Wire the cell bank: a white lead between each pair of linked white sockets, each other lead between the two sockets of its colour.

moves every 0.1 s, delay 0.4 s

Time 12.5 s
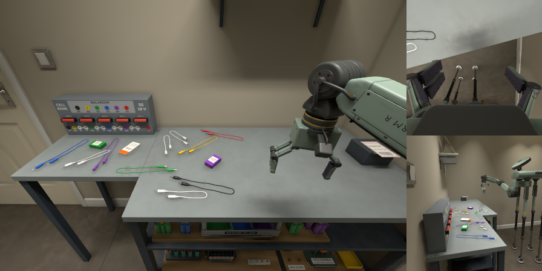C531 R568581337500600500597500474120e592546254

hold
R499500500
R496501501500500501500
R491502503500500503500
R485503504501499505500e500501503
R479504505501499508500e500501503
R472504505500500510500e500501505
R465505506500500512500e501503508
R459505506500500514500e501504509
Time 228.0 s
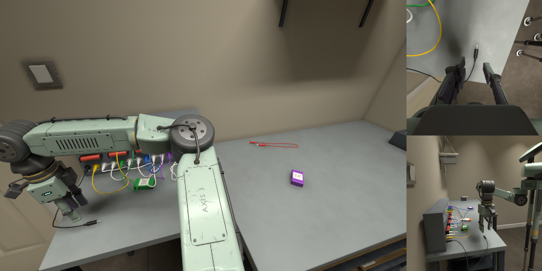C531 R413610327508600504543501410038e498553331

R501507500500502500485
R501514500500503500500
R502522500500504500500
R502526499500504500500e500507502
R501523500e500507502
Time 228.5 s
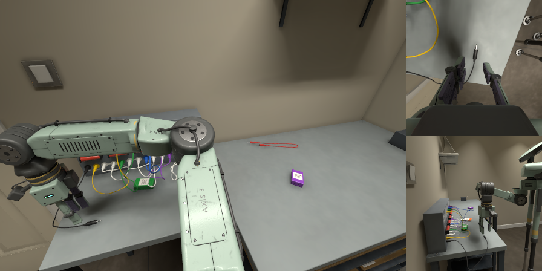C531 R413611327508600503542500409038e498554331

R500517500
R500509500
hold
R500501500
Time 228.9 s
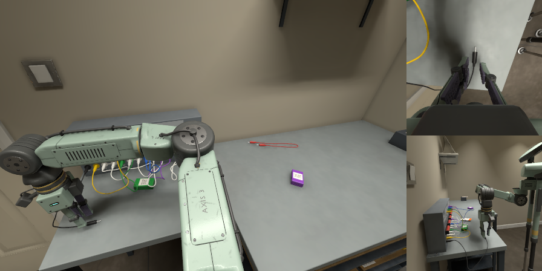C531 R413620326508600503537500407023e499557332

R500501500500500499477
hold
hold
R500501499500500500500
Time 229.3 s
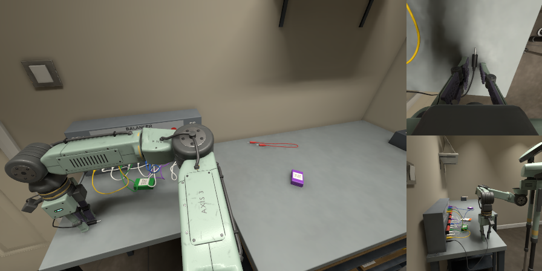C531 R413624327508600503537500407023e499560333

hold
hold
hold
hold
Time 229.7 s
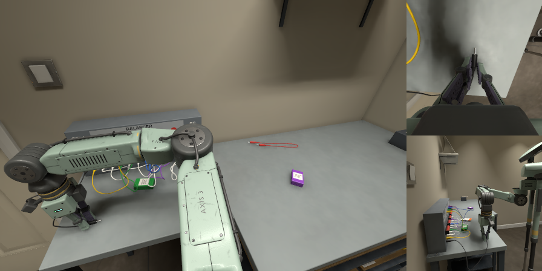C531 R413624327508600503537500407011e498560333

hold
hold
R500493500
R500484501
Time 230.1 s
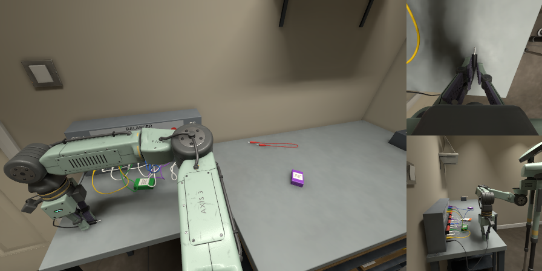C531 R413624326508600503537500407010e498559333

R501470505
R501460510
R502451521500498500500e502479493
R504448529500494500500e502478492
R508449533500480500500e504483494
R510457531500466500500e505491497
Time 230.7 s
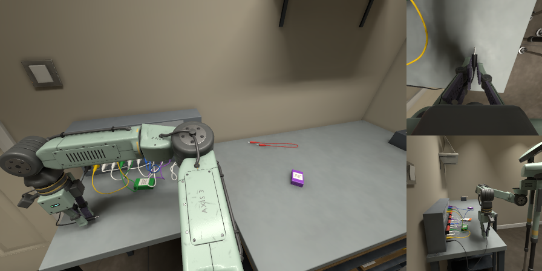C531 R413618327508600503537500407010e499557332

R511463529500456500500e506496499
R510470528500453500500e506498499
R506477530500450500500e502501500
R501485531501450500500e496504502
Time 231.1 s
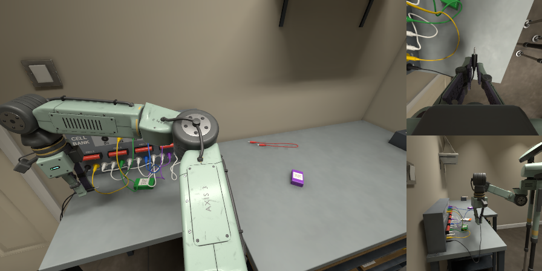C531 R415596338507600504549500413010e500549330

R496493531501452500500e491507503
R493498530500458500500e488507502
R493503526500470500500
R493506522501482500500
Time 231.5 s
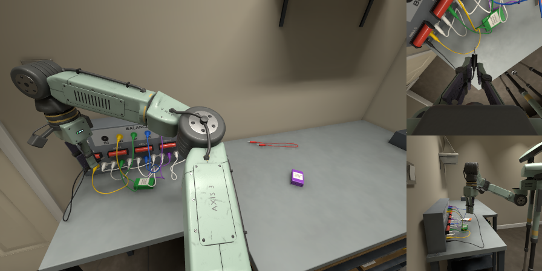C531 R419581352502600507596500471010e501548329

R495508518501492500500
R496507514
R498504508
hold
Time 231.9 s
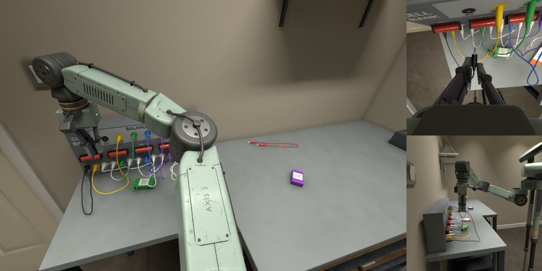C531 R416581364498600507597500523010e496552330

hold
hold
R498500509500499500500
R496500518
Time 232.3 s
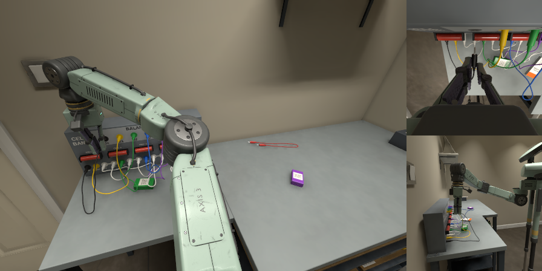C531 R415584369498600507596500527010e494553330

R495501520
R495500515500499500500
R497500511
R498500508
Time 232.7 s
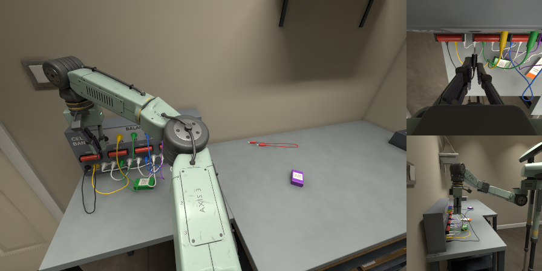C531 R415584370498600507596500528010e493553330

R498500510
R497500511
R497500510
R497500508
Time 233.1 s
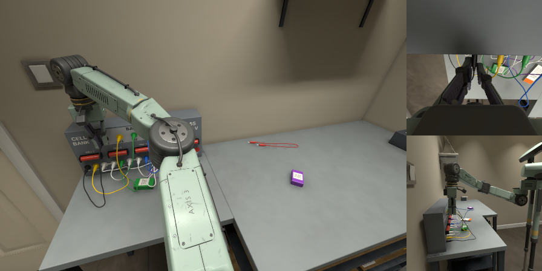C531 R413584377498600506596500529010e486553329

R498500508
R499500508
R499500505
R500500502503501501500
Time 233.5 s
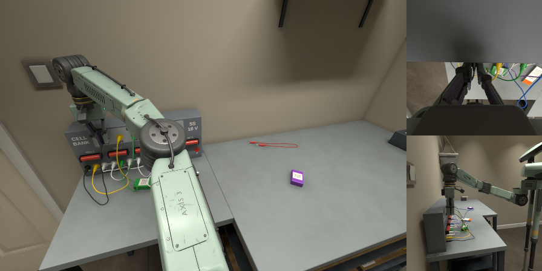C531 R412584380499600505596500529010e481554327

R500500501
hold
hold
R500499501501500501510
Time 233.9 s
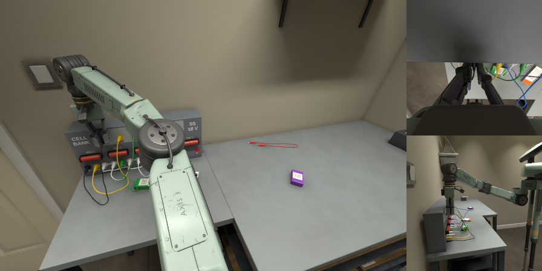C531 R412584379499600505596500529010e483554328

R500499500
R500494498500500500500
R501488495500500500504
R503482487e507488498
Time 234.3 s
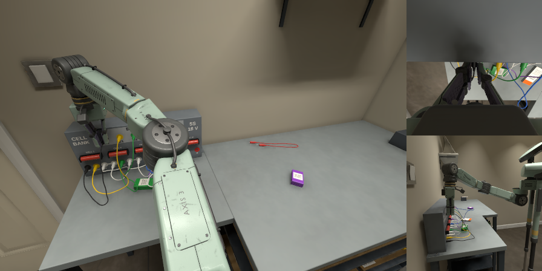C531 R412584379498600506596500529011e484554328

R506479479e515487499
R508485471e522490502
R509494466
R508499472
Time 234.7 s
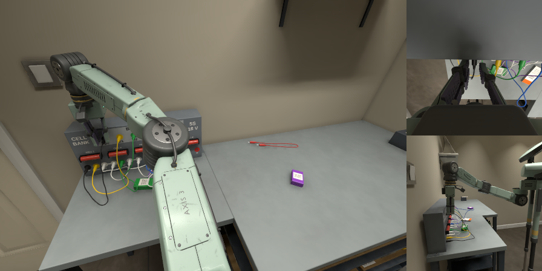C531 R412581378498600507596500529022e484552327

R505500483
R502501491
R501501497
hold
